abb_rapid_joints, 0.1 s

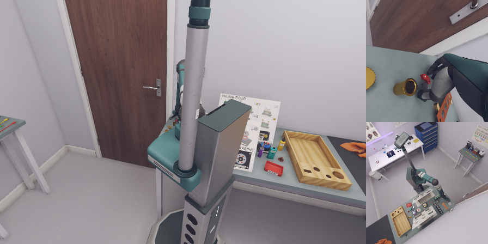R joints 44 68 95 -26 -22, 498 -415 -2, -5 -26 -96, 90 -44 7, 17, tips 16 25 106, 17 69 107, 6 43 74. Torso joints 766. Base. Camera -359 573 859, 52 -65 -55, -75 -66 6
MoveAbsJ [43.6,68.0,94.7,-26.1,-21.9], vmax, fine, tool0;
g_MoveTo 16.7;
Set_thumb [16.5,24.7,106.0];
Set_index [17.2,69.4,107.5];
Set_middle [6.3,43.4,74.0];
Set_torso [765.9];
Set_base [0.0,0.0,0.0];

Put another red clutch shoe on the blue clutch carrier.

MoveAbsJ [43.4,68.1,94.7,-26.2,-21.8], vmax, fine, tool0;
g_MoveTo 14.8;
Set_thumb [17.0,27.2,106.2];
Set_index [17.2,67.0,107.4];
Set_middle [6.3,43.7,73.5];
